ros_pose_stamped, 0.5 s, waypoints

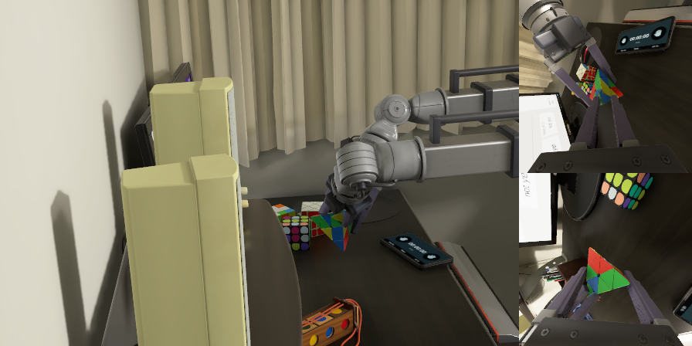R 687 -4 105, 51 40 -76, -74 -25 -63, 69. L 689 42 130, 1 -76 -65, -52 56 -65, 21. Camera 888 1553 726, -3 -95 -32, -100 5 -5
right_pose: {position: {x: 0.6869, y: -0.0042, z: 0.1048}, orientation: {x: -0.782, y: 0.518, z: -0.109, w: 0.329}}
right_gripper: {position: 0.0695}
left_pose: {position: {x: 0.6886, y: 0.0422, z: 0.1298}, orientation: {x: 0.246, y: -0.876, z: 0.402, w: 0.106}}
left_gripper: {position: 0.0213}

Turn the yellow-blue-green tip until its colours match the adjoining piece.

right_pose: {position: {x: 0.6869, y: -0.0025, z: 0.1060}, orientation: {x: -0.782, y: 0.517, z: -0.108, w: 0.330}}
right_gripper: {position: 0.0636}
left_pose: {position: {x: 0.6865, y: 0.0403, z: 0.1318}, orientation: {x: 0.641, y: -0.640, z: 0.300, w: 0.299}}
left_gripper: {position: 0.0184}
